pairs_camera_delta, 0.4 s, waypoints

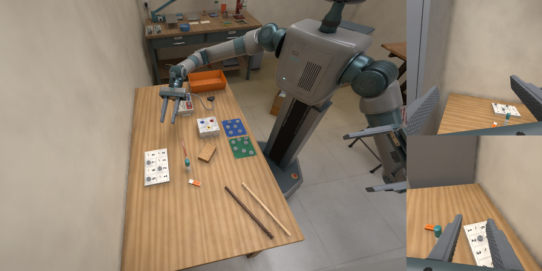R -171 -71 871, -16 96 -23, -98 -12 18, 43. L 411 67 473, -99 16 -1, -15 -93 34, 128. Base. Camera 864, -2 -65 -76

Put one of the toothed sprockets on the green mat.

R: position x=-93 y=+129 z=+52 rotation rx=+13.1 ry=+17.1 rz=+13.2 | L: position x=+0 y=+0 z=+0 rotation rx=+0.0 ry=+0.0 rz=+0.1 | base forward=+0 left=+0 turn_left=+0.0
